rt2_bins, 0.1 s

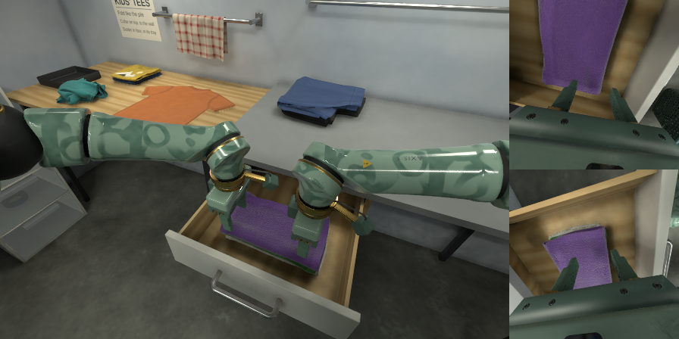R 522 -58 809, 11 -3 -99, -95 28 -11, 60. L 565 109 806, 10 -2 -99, -95 29 -11, 60. Base. Head 8 40. Camera 209 12 1252, 76 11 -64, 14 -99 0

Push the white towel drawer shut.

0 125 123 139 128 128 128 116 123 125 136 128 128 128 117 128 128 128 128 128
